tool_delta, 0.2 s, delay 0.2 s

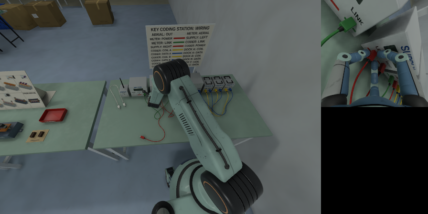R -54 715 618, -5 59 81, 86 -39 33, 23, tips 0 -21 146, 14 8 144, -18 10 146. Base. Head -11 56. Camera 767, 0 83 55, 100 0 0

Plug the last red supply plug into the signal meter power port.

R480477446511504491507t500498501i506503503m498501500 B500500500
